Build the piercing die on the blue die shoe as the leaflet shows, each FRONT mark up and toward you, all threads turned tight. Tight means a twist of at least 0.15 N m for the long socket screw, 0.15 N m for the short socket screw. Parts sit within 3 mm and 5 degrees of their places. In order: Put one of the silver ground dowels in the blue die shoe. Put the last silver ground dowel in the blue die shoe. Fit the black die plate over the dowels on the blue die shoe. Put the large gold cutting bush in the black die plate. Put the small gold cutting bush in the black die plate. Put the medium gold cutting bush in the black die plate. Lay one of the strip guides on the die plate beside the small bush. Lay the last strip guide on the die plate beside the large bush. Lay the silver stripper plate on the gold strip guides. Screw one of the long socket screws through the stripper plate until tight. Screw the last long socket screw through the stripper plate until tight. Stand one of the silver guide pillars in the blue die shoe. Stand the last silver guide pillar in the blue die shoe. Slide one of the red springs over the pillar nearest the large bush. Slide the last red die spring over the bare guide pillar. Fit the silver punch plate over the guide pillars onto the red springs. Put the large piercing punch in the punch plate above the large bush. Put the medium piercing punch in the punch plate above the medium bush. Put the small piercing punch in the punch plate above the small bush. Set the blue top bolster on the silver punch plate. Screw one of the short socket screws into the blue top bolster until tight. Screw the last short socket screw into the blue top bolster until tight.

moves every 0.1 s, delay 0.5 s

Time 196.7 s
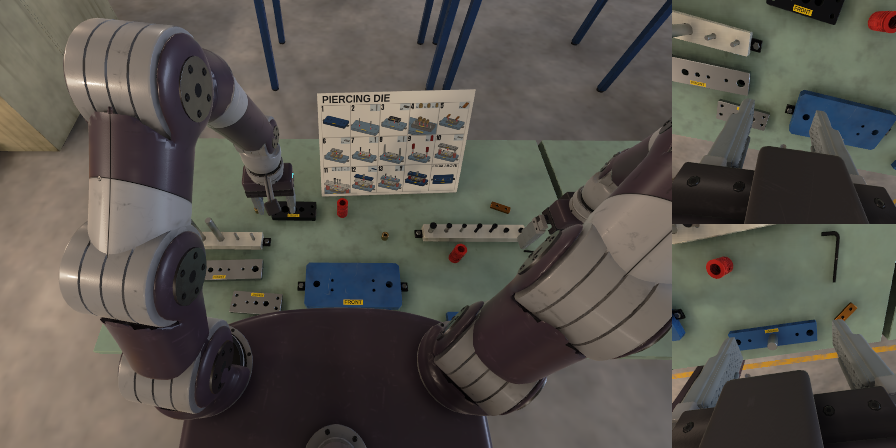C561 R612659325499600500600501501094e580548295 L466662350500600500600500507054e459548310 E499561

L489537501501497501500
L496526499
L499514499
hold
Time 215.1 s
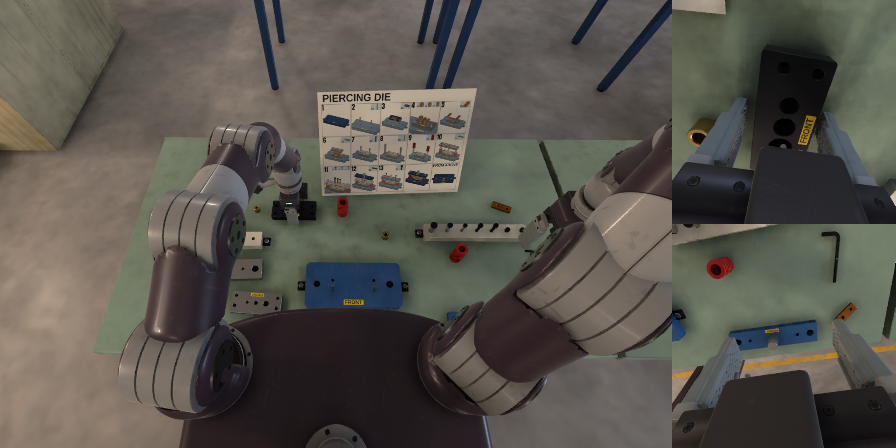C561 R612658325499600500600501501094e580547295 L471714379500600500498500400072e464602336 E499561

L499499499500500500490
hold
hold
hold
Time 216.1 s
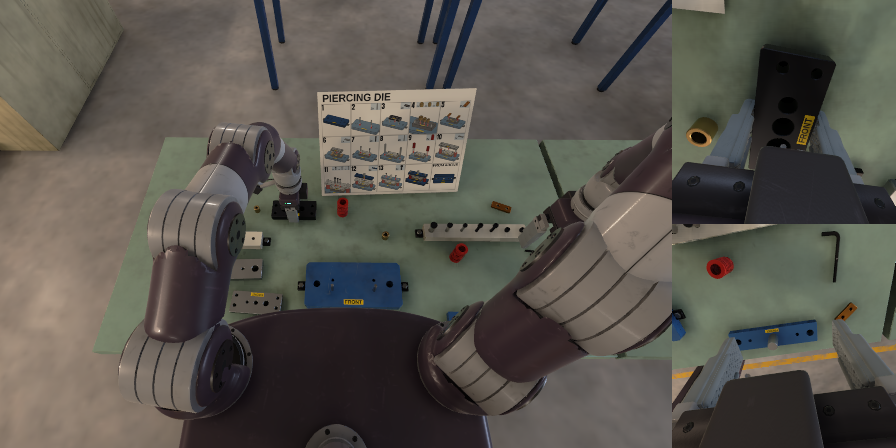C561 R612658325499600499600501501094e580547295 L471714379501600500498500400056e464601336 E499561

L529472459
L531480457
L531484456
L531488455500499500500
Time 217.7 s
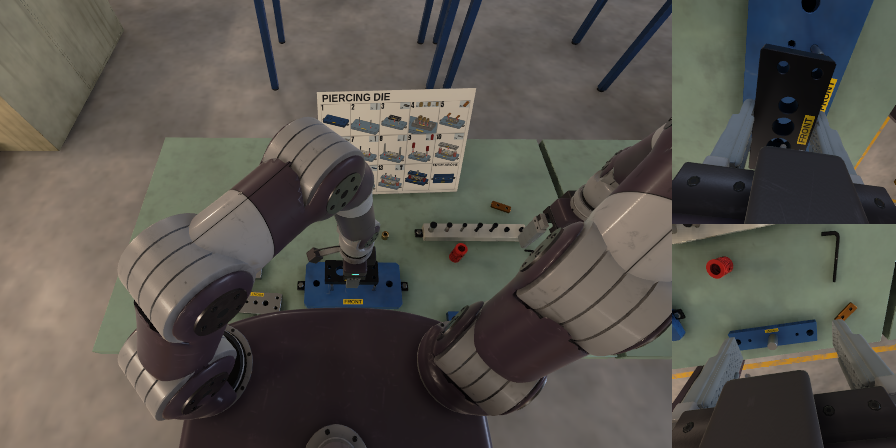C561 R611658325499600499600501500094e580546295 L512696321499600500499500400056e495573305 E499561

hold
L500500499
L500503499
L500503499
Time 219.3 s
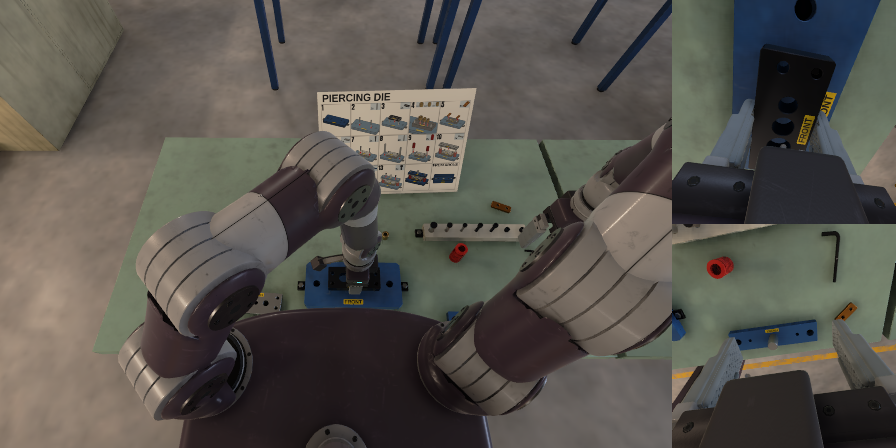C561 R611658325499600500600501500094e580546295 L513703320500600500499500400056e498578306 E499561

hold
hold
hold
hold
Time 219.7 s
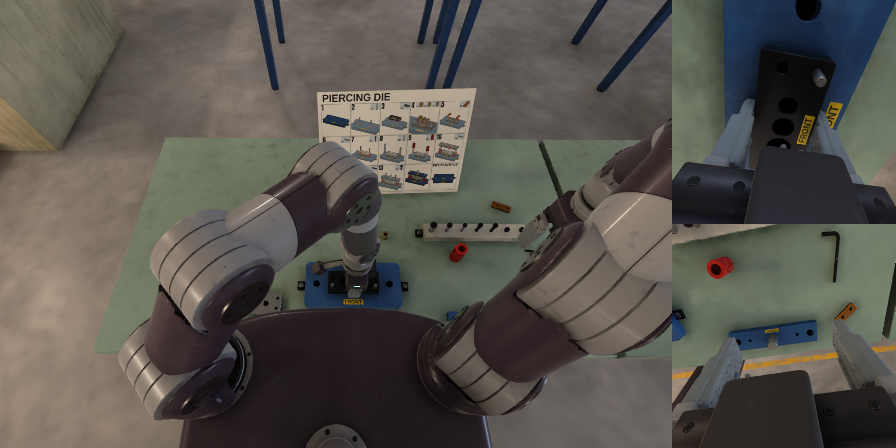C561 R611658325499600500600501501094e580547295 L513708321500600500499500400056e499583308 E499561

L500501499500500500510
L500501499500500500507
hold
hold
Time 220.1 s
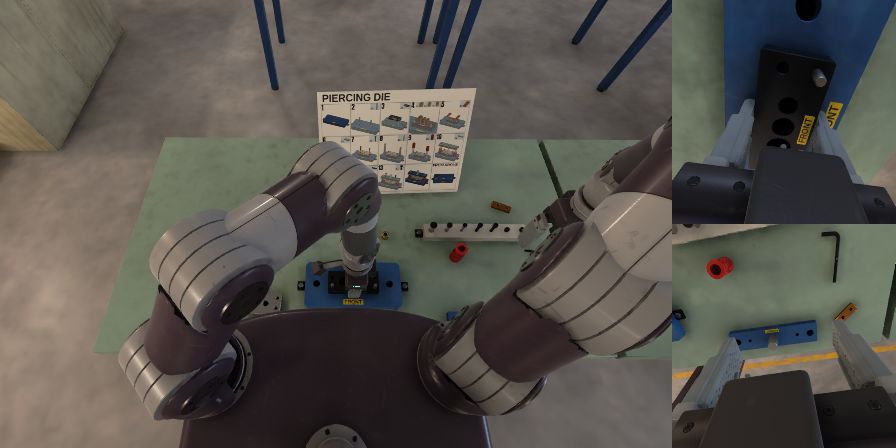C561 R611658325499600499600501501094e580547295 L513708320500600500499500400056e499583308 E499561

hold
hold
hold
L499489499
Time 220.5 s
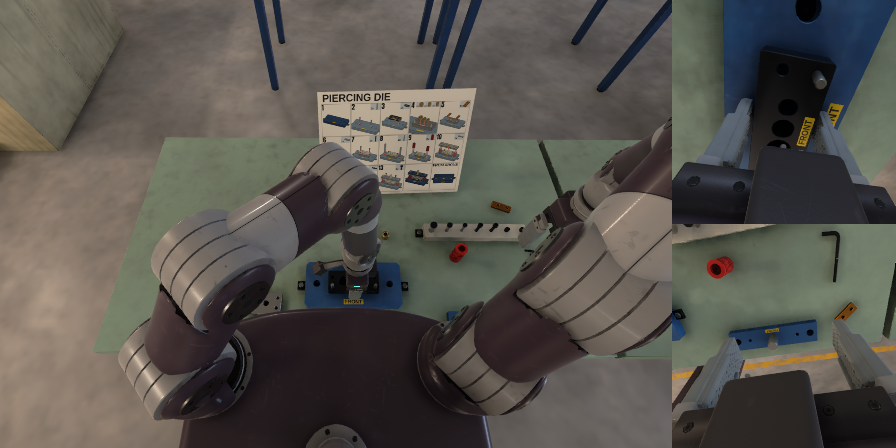C561 R611658325499600500600501501094e580547296 L513708321500600500499500400063e500584308 E499561

L498479501
L491476511500497500500
L483479523500494500477
L476485536500492500500
L470490546500491500500
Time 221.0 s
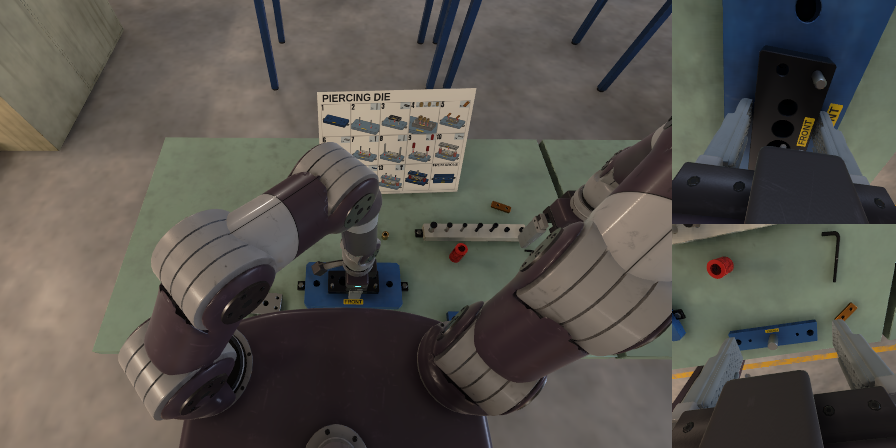C561 R611658325499600499600501501094e580547295 L513708320500600500499500400063e500584308 E499561

L467494550500490501500
L467497550500490501500
L467499550501491500500
L466500549501491501500
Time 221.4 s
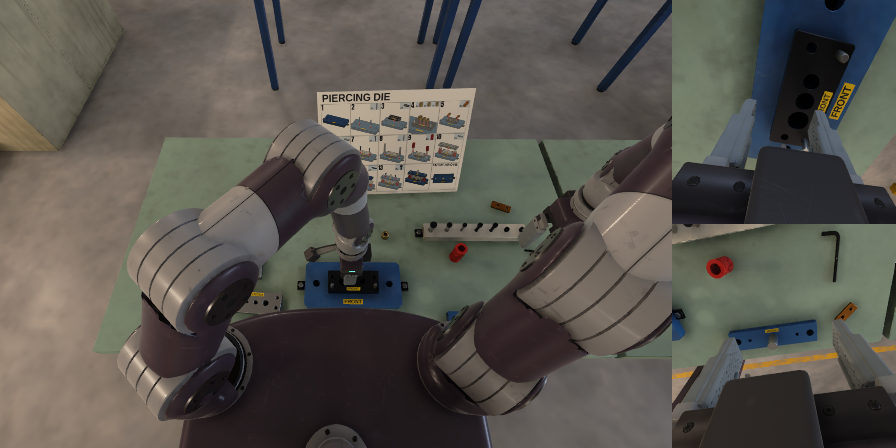C561 R611658325499600500600501501094e580547296 L507697331500600500507500400040e491575312 E499561

L466502549501491501500
L467503550501491501500
L466504550501491501500
L466506550501491500500
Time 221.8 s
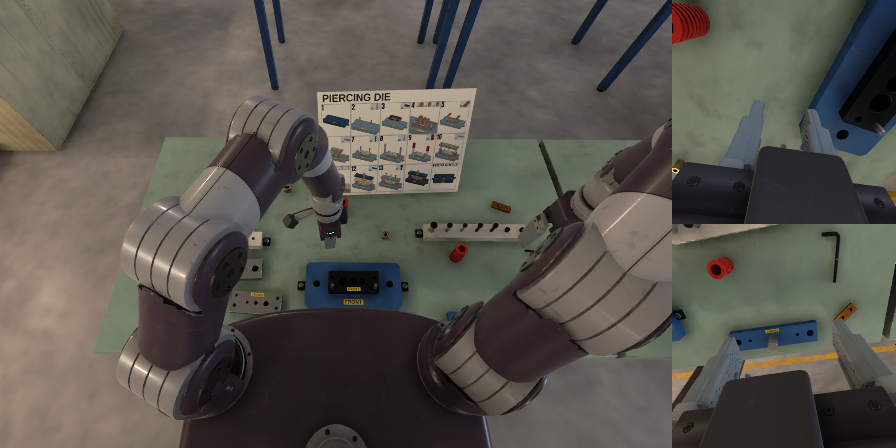C561 R612658325499600500600501501094e580547295 L495696350500600499520499402040e482576320 E499561

L467508550501490500500
L469510547501490501500
L474513537502492501500
L482514525502494500500
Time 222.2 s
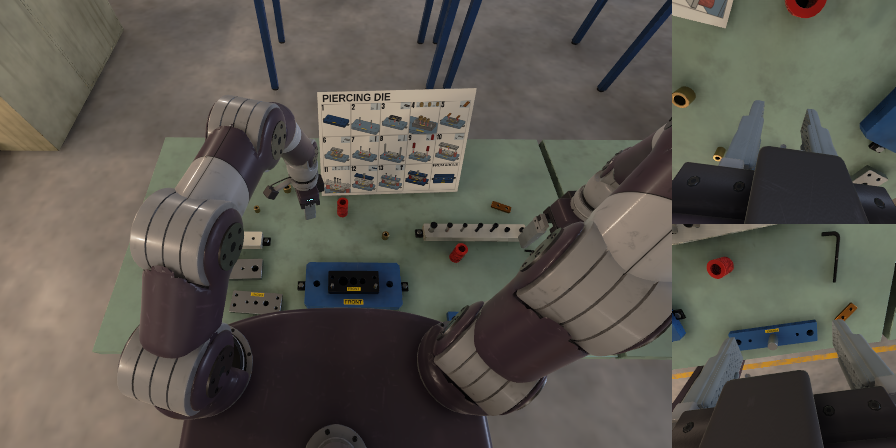C561 R612658325499600500600501501094e580547295 L481697372500600499533499405040e471584330 E499561

L490508512
hold
L499500500
hold
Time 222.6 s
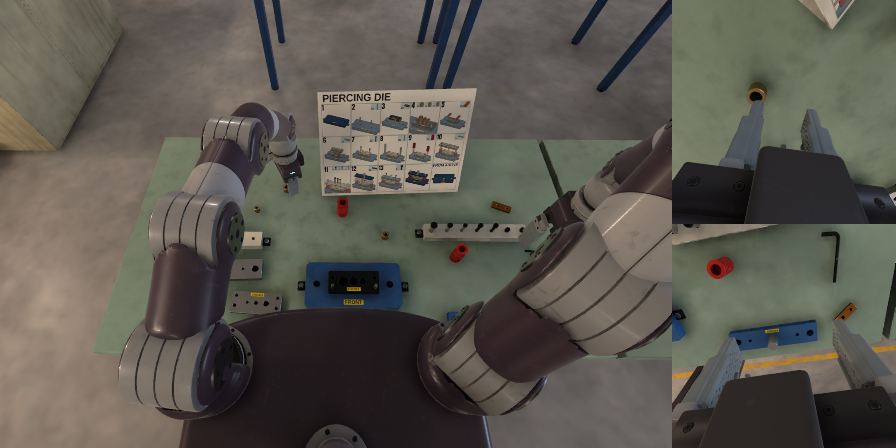C561 R612658325499600500600501501094e580546295 L467701393500600499546499411040e462599338 E499561

hold
L500506500
L500513500
L500515499
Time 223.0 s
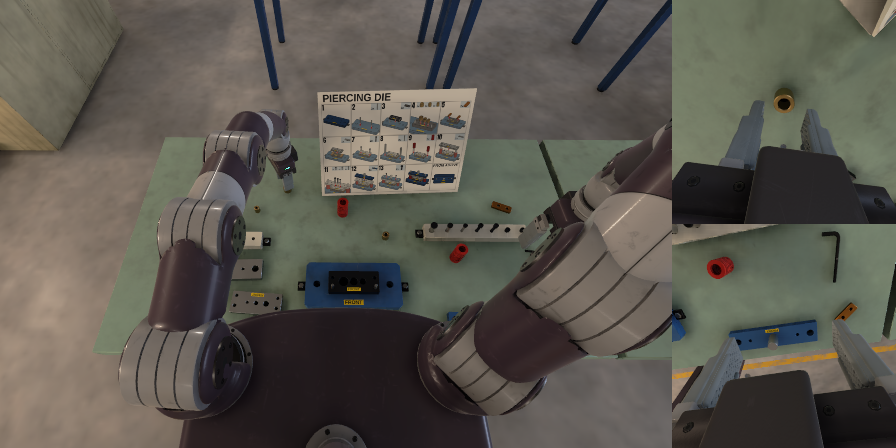C561 R612658324499600500600501500094e580546295 L464704398500600500549500413040e459609340 E499561

L500512499
L499507499
hold
L499499498
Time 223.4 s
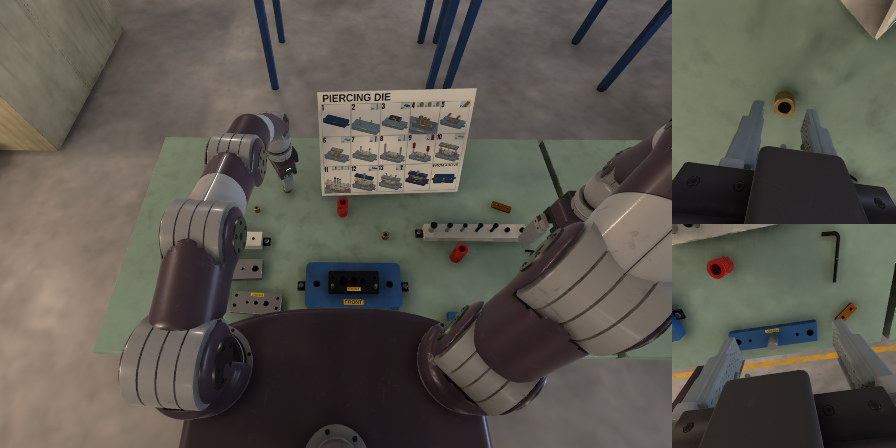C561 R612658325499600499600501501094e580547295 L464706399500600500549500413040e459611340 E499561

L500499498500499500460
hold
L499499499
hold
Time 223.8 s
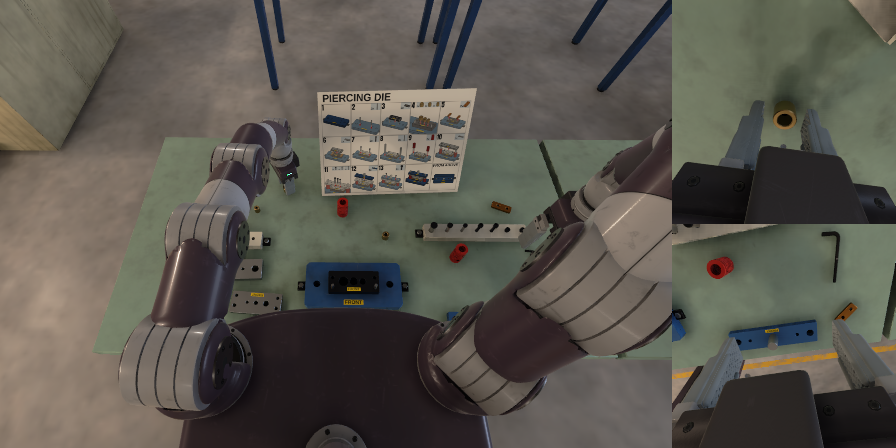C561 R612658324499600499600501501094e580547295 L464711399500600500549500413040e459616340 E499561

hold
hold
hold
hold
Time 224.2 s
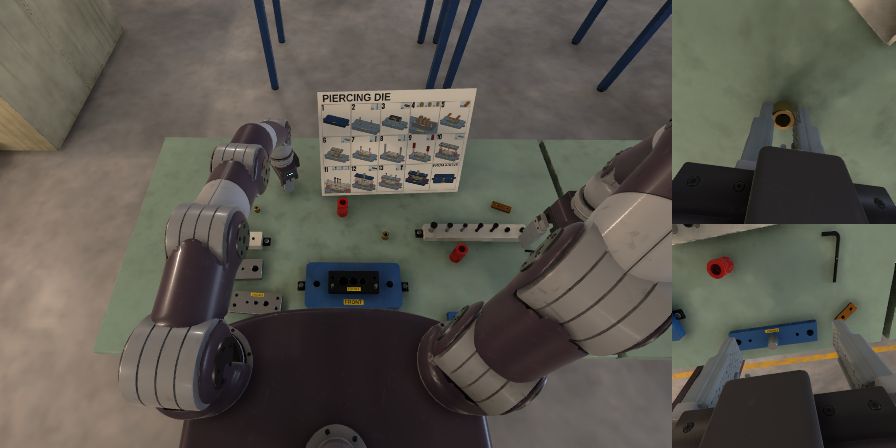C561 R612658325499600499600501500094e580547295 L464711399500600500550500413023e459616340 E499561

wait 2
L501487496
L503475491
L511470478
L518471464
L523475456
L525481451
L526487450
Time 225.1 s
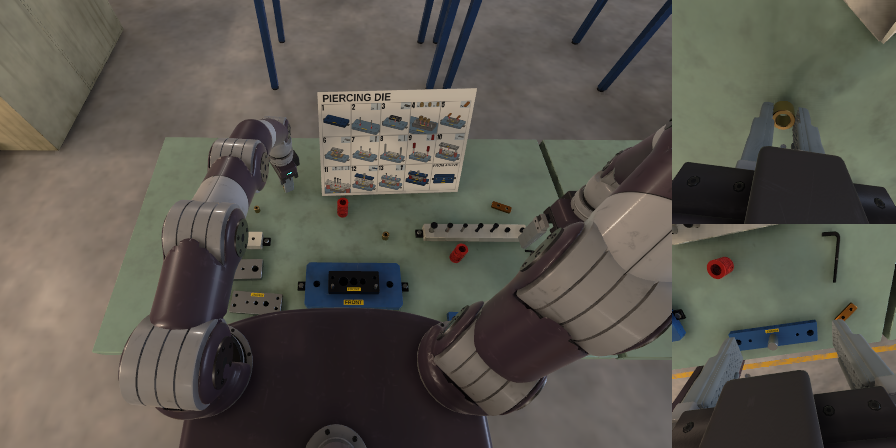C561 R612658324499600499600501501094e580547295 L465707398500600501550500413023e459613340 E499561

L526491450
L526493449
L526494449
L526496449499501500500
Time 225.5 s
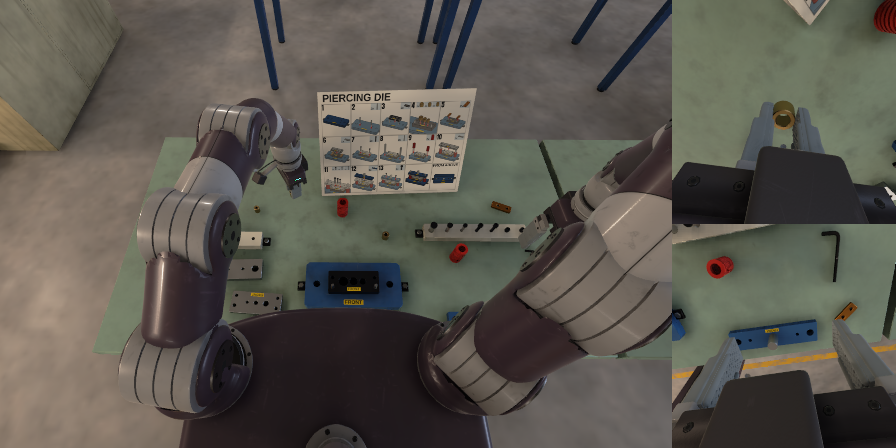C561 R612658324499600499600501500094e580547295 L473696382500600501550501413023e464591335 E499561

L526498449
L526500448
L526501449
L526504451
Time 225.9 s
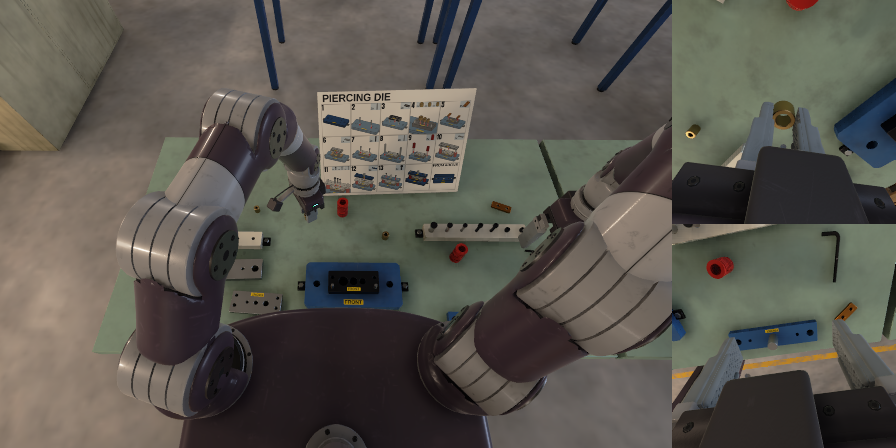C561 R612658325499600499600501500094e580547295 L485693361500600501550501413023e472578326 E499561

L523507455
L516511466
L509513479
L504508490
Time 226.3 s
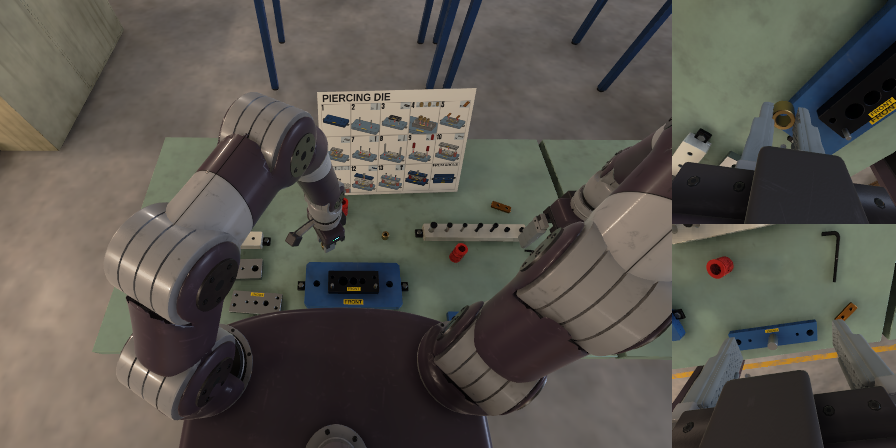C561 R612658325499600499600501500094e580547295 L497693338499600501549501413023e482572316 E499561

hold
L499500499
hold
hold
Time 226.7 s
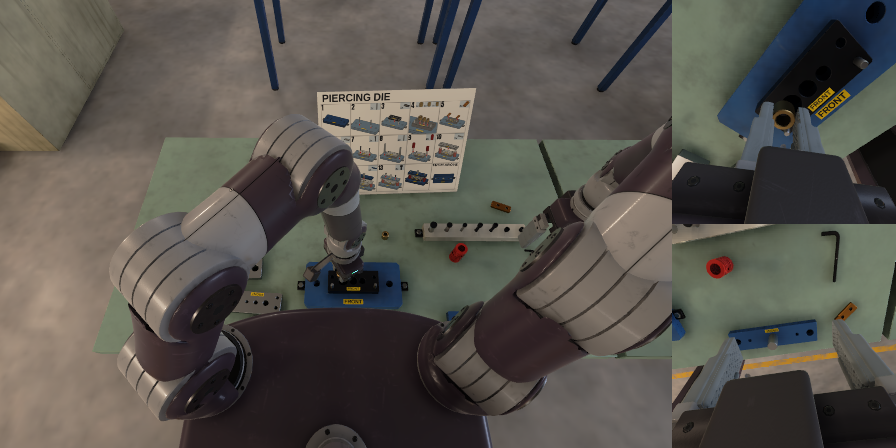C561 R611658325499600500600501500094e580547296 L506697322499600500549501413023e491572307 E499561

hold
L500502499
L500505500500500499500
L499505500
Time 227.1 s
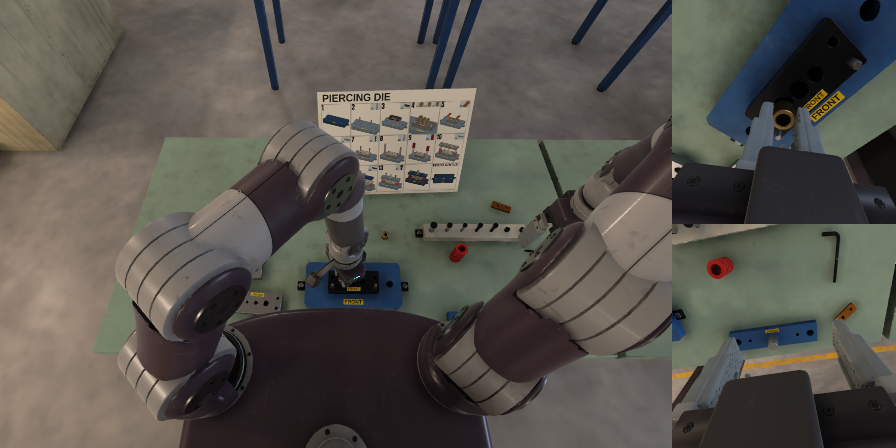C561 R611658325499600499600501501094e580547295 L506698321500600500549500413023e493574307 E499561

L499504499
L499502499
hold
hold
L500504499
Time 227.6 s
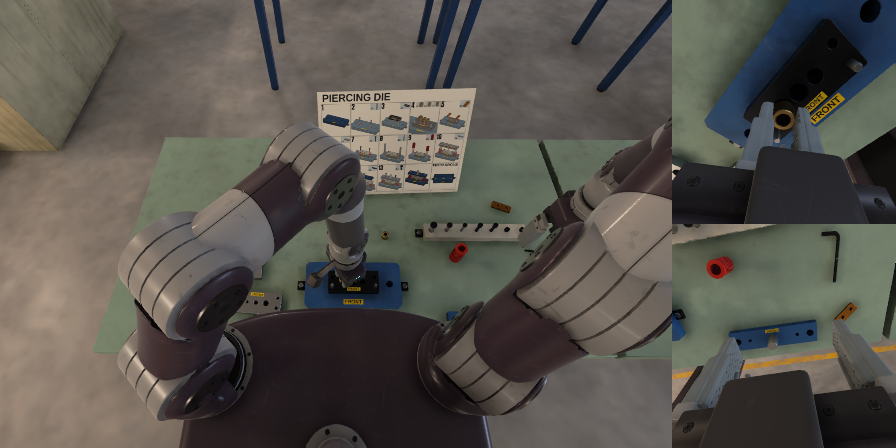C561 R611658325499600500600501500094e580547295 L507700321500600500549500413023e493575307 E499561

L500508499
L500505499
hold
hold
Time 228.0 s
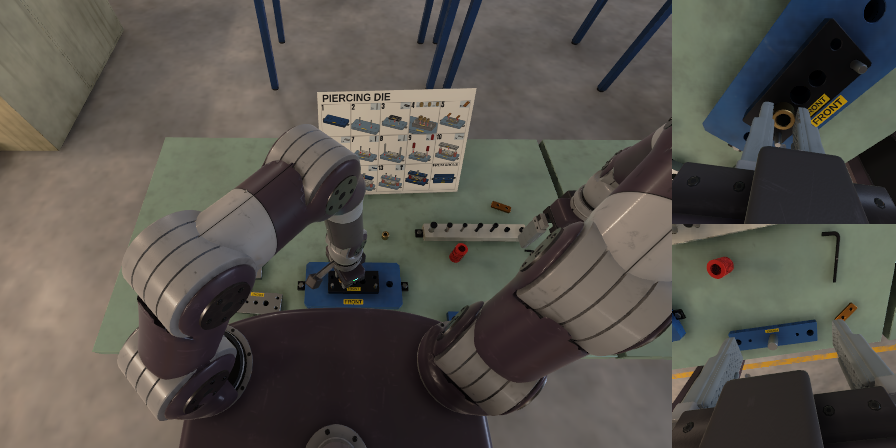C561 R611658325499600499600501501094e580547295 L507701321500600500549500413023e494576308 E499561

hold
L500499499500500500510
L500499499500500500508
L499500499
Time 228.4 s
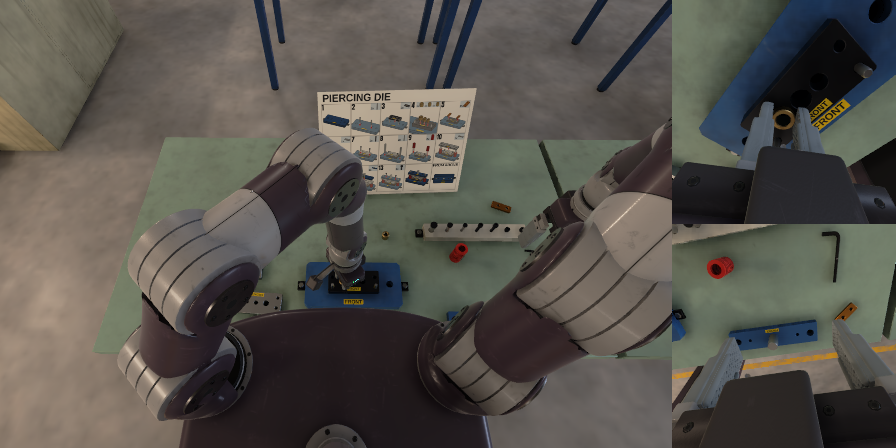C561 R612658325499600499600501501094e580547295 L507703321500600500549500413023e495578308 E499561

hold
hold
hold
hold
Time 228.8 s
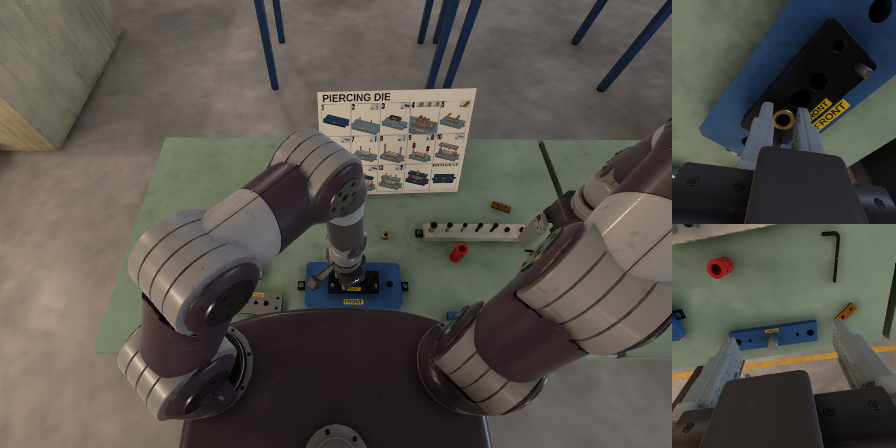C561 R612658325499600499600501500094e580547295 L507703321500600500549500413032e495578308 E499561

hold
hold
hold
L498490499
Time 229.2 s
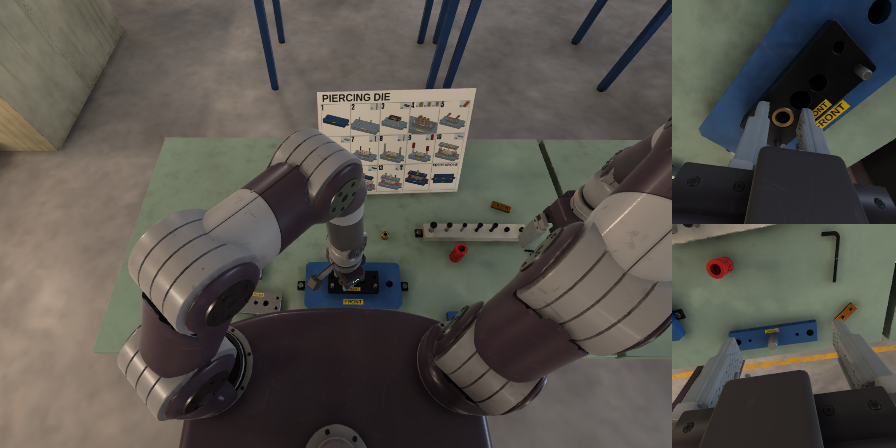C561 R611658325499600499600501501094e580547295 L507703321500600500549500413031e494579308 E499561

L498481499
L499478499
L499480499
L499488499
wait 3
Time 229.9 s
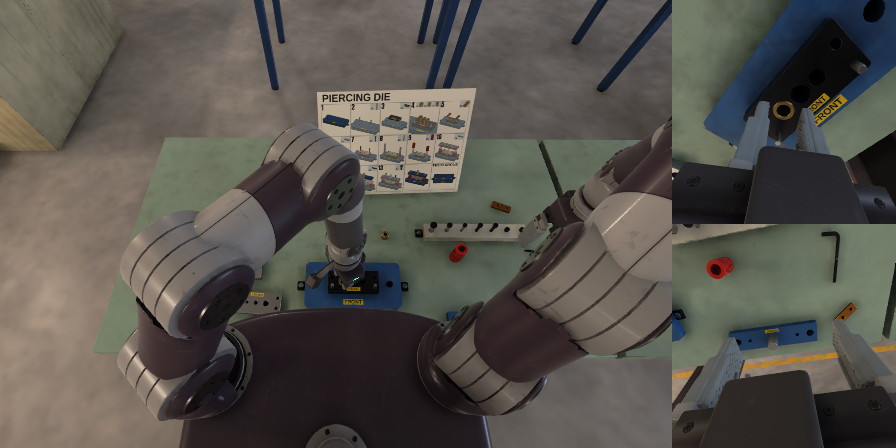C561 R611658325499600499600501501094e580547295 L506699321500600500549500413031e493575307 E499561

hold
L499499499 B500496500
B498484500
B496470500
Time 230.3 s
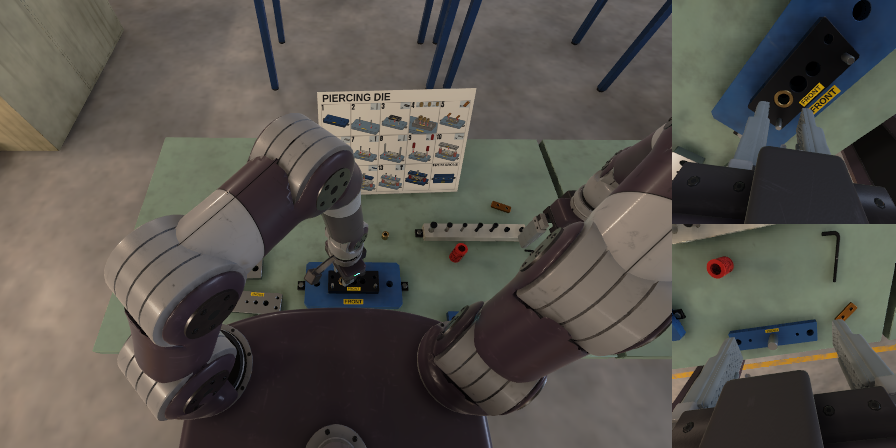C561 R611658325499600500600501500094e580547296 L506694321500600500549500413031e492570306 E499561

B494460500
B494459499
B496466499
B497478500
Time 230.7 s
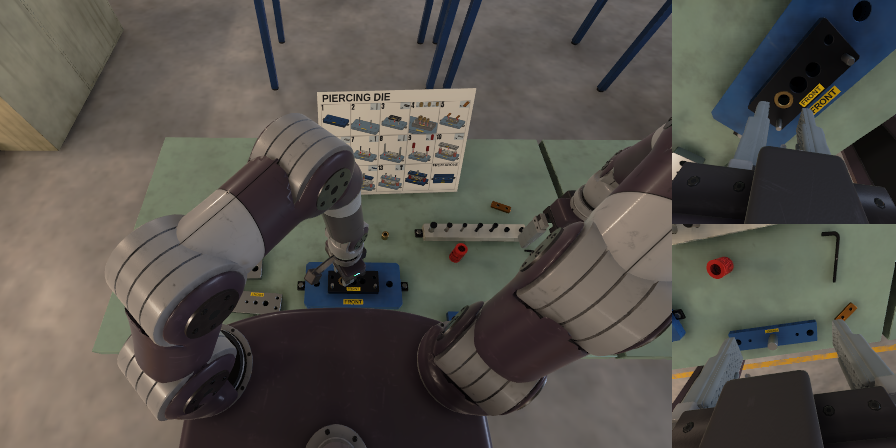C561 R612658325499600499600501501094e581547295 L507694321500600500549500413031e492570306 E499561

hold
hold
hold
hold
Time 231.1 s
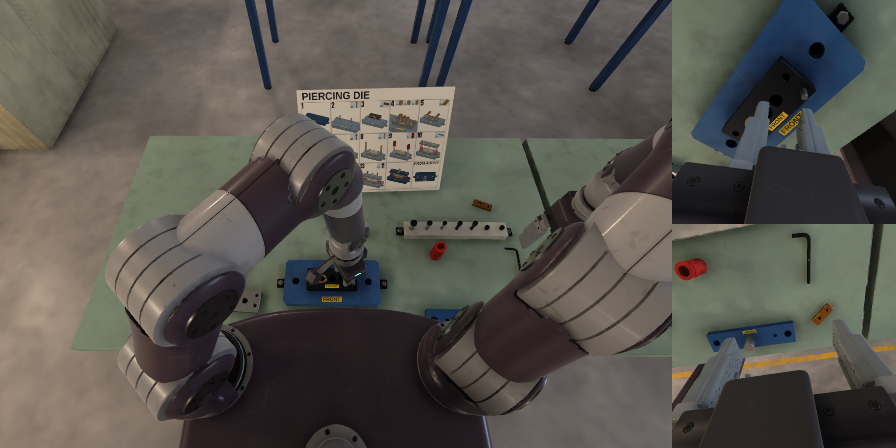C561 R611659325499600500600501500094e579547295 L506694321500600500549500413031e491570305 E499561

hold
hold
hold
hold
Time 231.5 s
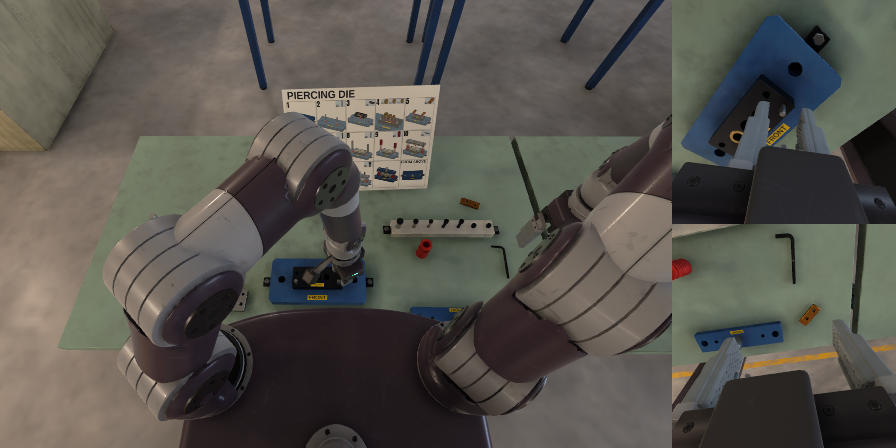C561 R610658325499600499600501501094e579546295 L505694321500600500549500413031e490570306 E499561

hold
hold
L487499510500499500500
L473498521
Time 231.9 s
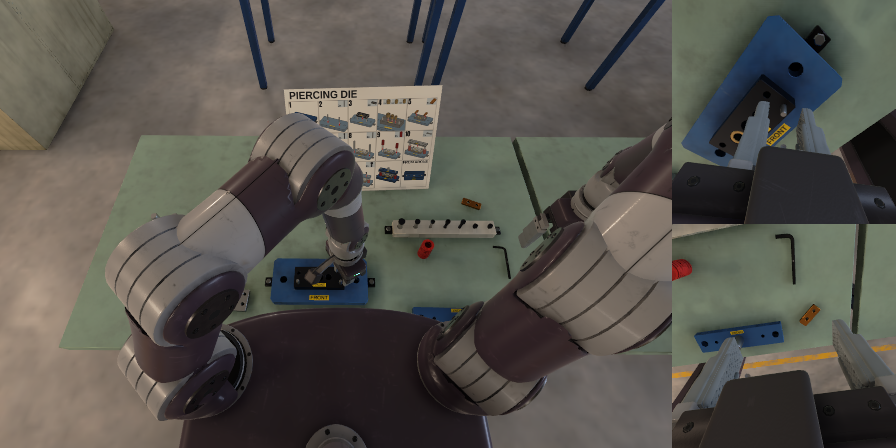C561 R611659325499600499600501500094e579547296 L506694321500600500549500413031e491570306 E499561

L461498528500498500500
L453499532
L450499533500497500500
L450499532501496500500
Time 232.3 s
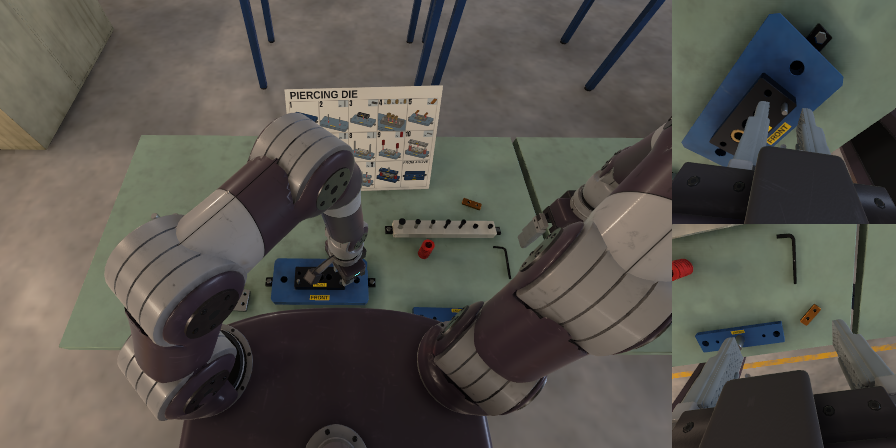C561 R612658325499600500600501501094e580547296 L506694322500600500549500413031e490570307 E499561

L449500533501496501500
L449500534501496501500
L450501534501495501500
L450502534501495501500
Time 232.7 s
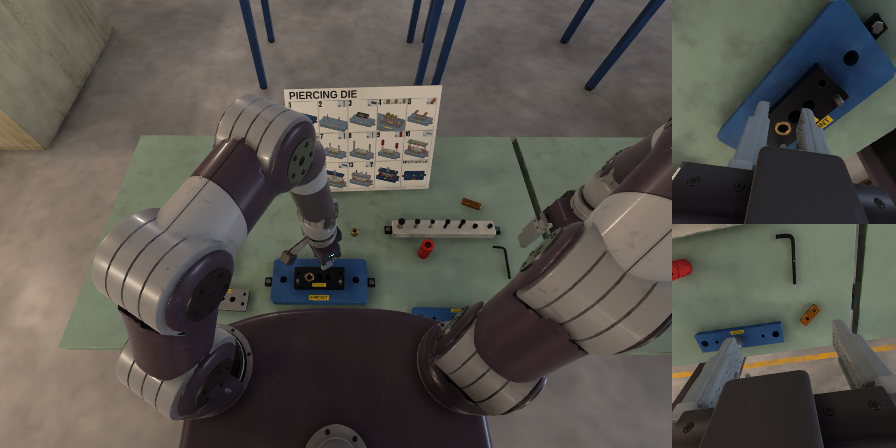C561 R611658325499600500600501501094e580547295 L491694333501600499551499414031e479570314 E499561

L450502534501495501500
L449503534500495502500
L450504534500495502500
L450506534501495501500
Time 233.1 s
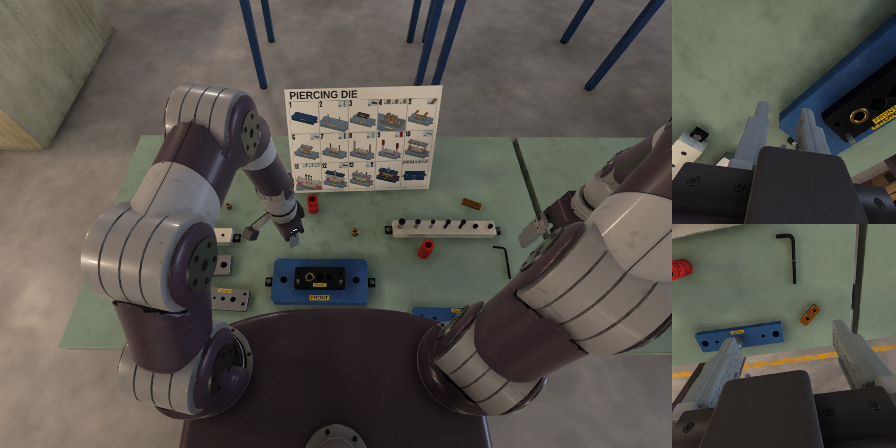C561 R612658325499600500600501501094e580547295 L469694348502600499556499417031e463572322 E499561

L451509533501495501500
L454512531501495501500
L465516523501495501500
L478517514
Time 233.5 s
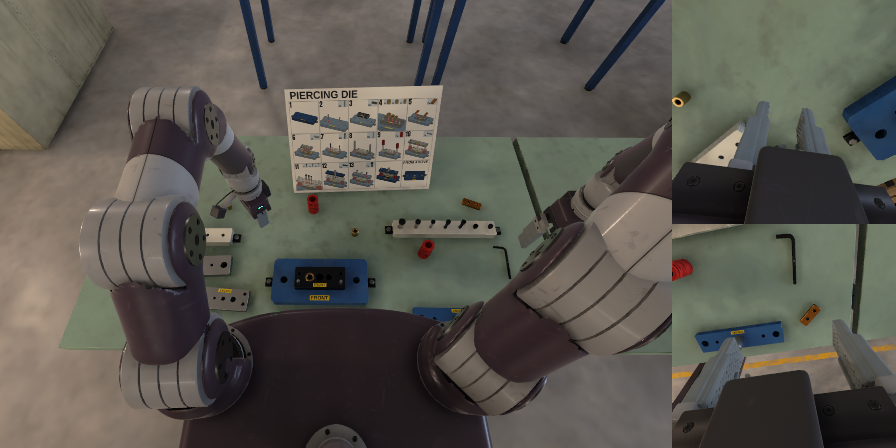C561 R612658325499600500600501501094e580547295 L448695363501600499562499422031e449578328 E499561

L490510507502499501500
L497502502
hold
hold
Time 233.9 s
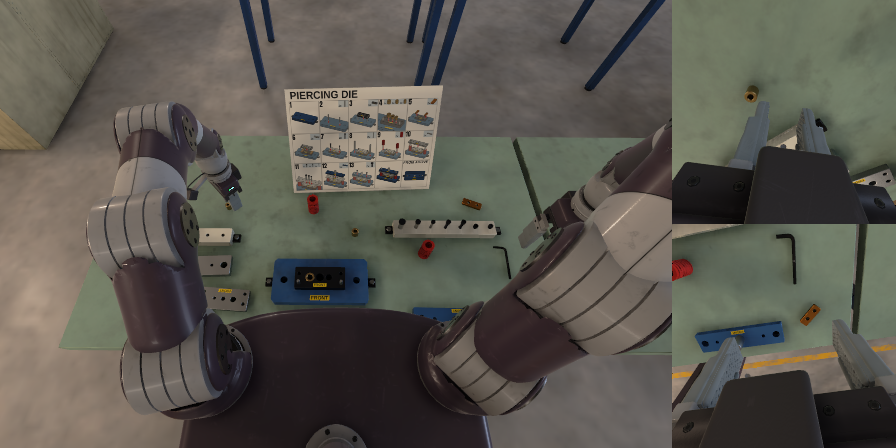C561 R612658325499600500600501501094e581547295 L425700380501600499569498427031e435594334 E499561

hold
hold
hold
L501499500
